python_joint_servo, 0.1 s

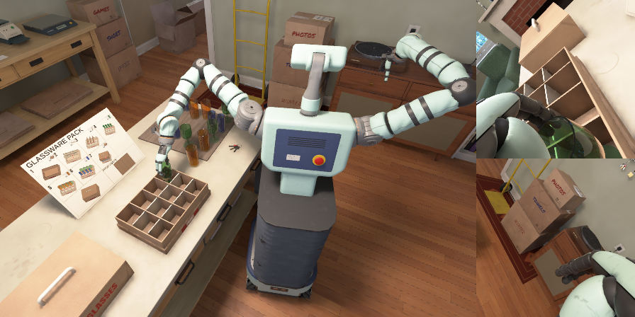R joints 39 133 -6 115 140 -71 49, 429 -347 1154, 0 0 -100, 100 0 0, 81, tips 13 -10 103, 18 89 104, 3 90 105. L joints 115 69 109 123 -107 -33 33, -63 577 908, 0 0 -100, 100 -6 0, 48, tips 13 -9 105, 18 -70 105, 4 -70 106. Torso joints 180. Base. Camera -794 130 1768, 69 11 -71, 15 -99 -1
right.servo_j([0.688, 2.329, -0.109, 1.999, 2.443, -1.243, 0.848])
right.gripper.move(0.081)
right.move_thumb(0.013, -0.010, 0.103)
right.move_index(0.018, 0.089, 0.104)
right.move_middle(0.003, 0.090, 0.105)
left.servo_j([2.009, 1.209, 1.911, 2.141, -1.866, -0.570, 0.578])
left.gripper.move(0.048)
left.move_thumb(0.013, -0.009, 0.105)
left.move_index(0.018, -0.070, 0.105)
left.move_middle(0.004, -0.070, 0.106)
torso.move(0.180)
base.move(0.000, 0.000, 0.000)

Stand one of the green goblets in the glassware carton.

right.servo_j([0.679, 2.325, -0.109, 2.004, 2.432, -1.235, 0.851])
left.servo_j([1.989, 1.224, 1.966, 2.139, -1.845, -0.526, 0.560])
left.gripper.move(0.034)
left.move_thumb(0.013, -0.029, 0.102)
left.move_index(0.017, -0.057, 0.104)
left.move_middle(0.003, -0.061, 0.104)
torso.move(0.182)
